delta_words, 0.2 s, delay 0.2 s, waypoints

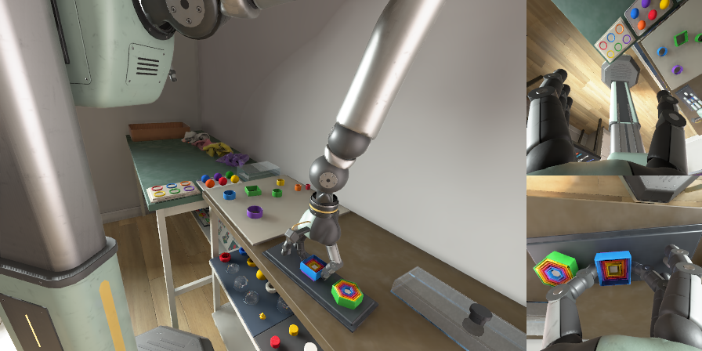R 138 397 448, 0 100 2, -63 -1 78, 43, tips 0 -32 145, 23 78 145, 0 29 147, -23 78 145. L -377 -6 885, 0 100 0, 97 0 -24, 126, tips 0 76 145, 23 -74 147, 0 -74 147, -23 -74 147. Camera 435, 2 36 93, 100 -4 0

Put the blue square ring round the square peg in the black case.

R down 8 cw 1 tipleft 1 close 15t500510498i500500500m500486497r500500500 L right 0 ccw 1
